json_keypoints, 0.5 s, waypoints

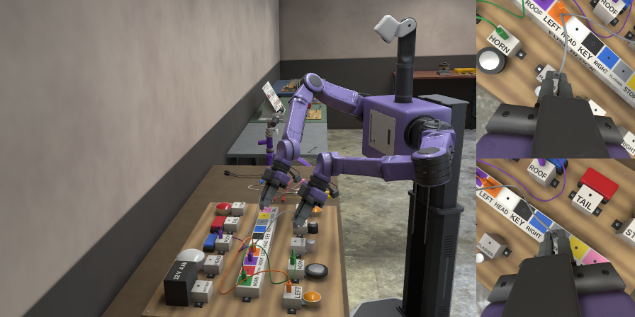R 595 51 120, 51 24 -83, 42 -91 0, 12. L 522 227 119, 52 9 -85, 17 -99 0, 12. Base. Camera 920 1525 749, -15 -94 -29, -98 17 -4
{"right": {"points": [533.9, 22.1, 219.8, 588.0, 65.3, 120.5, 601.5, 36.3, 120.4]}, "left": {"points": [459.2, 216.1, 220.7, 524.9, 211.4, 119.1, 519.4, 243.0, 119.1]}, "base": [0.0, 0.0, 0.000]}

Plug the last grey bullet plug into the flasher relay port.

{"right": {"points": [534.1, 21.6, 179.4, 590.8, 59.5, 80.1, 599.4, 41.2, 80.0]}, "left": {"points": [459.6, 216.0, 181.8, 524.3, 217.0, 80.3, 520.9, 237.2, 80.3]}}
